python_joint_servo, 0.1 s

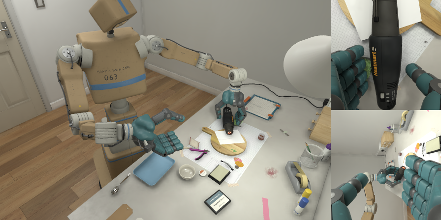R joints 52 10 75 82 -80 121, 660 68 1041, 12 97 -23, 7 -24 -97, 75, tips 0 -52 180, 43 49 184, 14 49 184, -14 49 184, -43 49 184. L joints 14 65 92 68 -98 60, 461 543 807, 4 -4 -100, -60 -80 1, 83, tips 0 56 181, 43 -53 184, 14 -53 184, -14 -53 184, -43 -53 184. Torso joints 418. Camera 1215 -252 1605, -72 36 -59, 44 90 0
right.servo_j([0.909, 0.181, 1.317, 1.434, -1.388, 2.113])
right.gripper.move(0.075)
right.move_thumb(0.000, -0.052, 0.180)
right.move_index(0.043, 0.049, 0.184)
right.move_middle(0.014, 0.049, 0.184)
right.move_ring(-0.014, 0.049, 0.184)
right.move_little(-0.043, 0.049, 0.184)
left.servo_j([0.248, 1.141, 1.611, 1.190, -1.719, 1.051])
left.gripper.move(0.083)
left.move_thumb(0.000, 0.056, 0.181)
left.move_index(0.043, -0.053, 0.184)
left.move_middle(0.014, -0.053, 0.184)
left.move_ring(-0.014, -0.053, 0.184)
left.move_little(-0.043, -0.053, 0.184)
torso.move(0.418)

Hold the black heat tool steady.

right.servo_j([0.908, 0.181, 1.317, 1.434, -1.388, 2.112])
right.gripper.move(0.076)
right.move_index(0.043, 0.050, 0.184)
right.move_middle(0.014, 0.050, 0.184)
right.move_ring(-0.014, 0.050, 0.184)
right.move_little(-0.043, 0.050, 0.184)
left.servo_j([0.242, 1.128, 1.607, 1.173, -1.711, 1.045])
left.gripper.move(0.084)
left.move_index(0.043, -0.053, 0.183)
left.move_middle(0.014, -0.053, 0.183)
left.move_ring(-0.014, -0.053, 0.183)
left.move_little(-0.043, -0.053, 0.183)
